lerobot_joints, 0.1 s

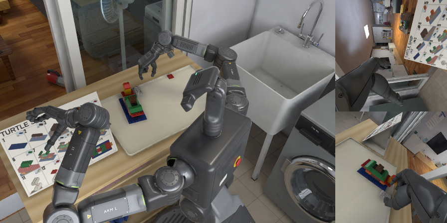R joints 91 57 -78 79 111 -71 -43, 543 -297 163, 1 -1 -100, 46 89 -1, 27, tips 15 18 124, 15 76 126, 7 44 73, -10 41 65, -21 40 57. L joints 98 63 -45 126 52 -110 1, 425 370 412, 37 69 -63, -92 36 -15, 96, tips 15 12 123, 21 -106 124, 4 -106 125, -13 -107 122, -28 -104 102. Torso joints 275. Base. Camera -268 670 1201, 40 -57 -72, -80 -60 4
{"right_j1.pos": 91.1, "right_j2.pos": 56.8, "right_j3.pos": -78.5, "right_j4.pos": 79.0, "right_j5.pos": 110.8, "right_j6.pos": -71.4, "right_j7.pos": -43.3, "right_grip.pos": 28, "right_thumb_x.pos": 14.7, "right_thumb_y.pos": 17.8, "right_thumb_z.pos": 124.1, "right_index_x.pos": 15.0, "right_index_y.pos": 75.8, "right_index_z.pos": 125.7, "right_middle_x.pos": 6.7, "right_middle_y.pos": 43.8, "right_middle_z.pos": 73.5, "right_ring_x.pos": -9.8, "right_ring_y.pos": 40.7, "right_ring_z.pos": 64.5, "right_little_x.pos": -21.4, "right_little_y.pos": 39.5, "right_little_z.pos": 57.2, "left_j1.pos": 98.1, "left_j2.pos": 63.2, "left_j3.pos": -45.0, "left_j4.pos": 126.0, "left_j5.pos": 52.2, "left_j6.pos": -109.8, "left_j7.pos": 1.1, "left_grip.pos": 100, "left_thumb_x.pos": 15.1, "left_thumb_y.pos": 12.0, "left_thumb_z.pos": 123.1, "left_index_x.pos": 21.1, "left_index_y.pos": -105.7, "left_index_z.pos": 124.2, "left_middle_x.pos": 4.0, "left_middle_y.pos": -106.2, "left_middle_z.pos": 125.3, "left_ring_x.pos": -12.5, "left_ring_y.pos": -106.9, "left_ring_z.pos": 121.5, "left_little_x.pos": -28.1, "left_little_y.pos": -104.4, "left_little_z.pos": 102.2, "t1.pos": 275.5, "forward.pos": 0.0, "left.pos": 0.0, "turn_left.pos": 0.0}

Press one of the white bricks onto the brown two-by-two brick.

{"right_j1.pos": 89.0, "right_j2.pos": 67.8, "right_j3.pos": -77.5, "right_j4.pos": 86.2, "right_j5.pos": 115.2, "right_j6.pos": -73.8, "right_j7.pos": -50.5, "right_grip.pos": 28, "right_thumb_x.pos": 14.5, "right_thumb_y.pos": 17.7, "right_thumb_z.pos": 124.2, "right_index_x.pos": 14.9, "right_index_y.pos": 75.5, "right_index_z.pos": 125.7, "right_middle_x.pos": 6.7, "right_middle_y.pos": 43.9, "right_middle_z.pos": 73.7, "right_ring_x.pos": -9.9, "right_ring_y.pos": 40.8, "right_ring_z.pos": 66.2, "right_little_x.pos": -21.5, "right_little_y.pos": 39.5, "right_little_z.pos": 59.1, "left_j1.pos": 97.8, "left_j2.pos": 63.3, "left_j3.pos": -45.0, "left_j4.pos": 126.1, "left_j5.pos": 52.1, "left_j6.pos": -109.5, "left_j7.pos": 1.2, "left_grip.pos": 100, "left_thumb_x.pos": 15.1, "left_thumb_y.pos": 12.0, "left_thumb_z.pos": 123.1, "left_index_x.pos": 21.1, "left_index_y.pos": -105.7, "left_index_z.pos": 124.2, "left_middle_x.pos": 4.0, "left_middle_y.pos": -106.2, "left_middle_z.pos": 125.3, "left_ring_x.pos": -12.5, "left_ring_y.pos": -106.9, "left_ring_z.pos": 121.5, "left_little_x.pos": -28.1, "left_little_y.pos": -104.4, "left_little_z.pos": 102.2, "t1.pos": 276.2, "forward.pos": 0.0, "left.pos": 0.0, "turn_left.pos": 0.0}
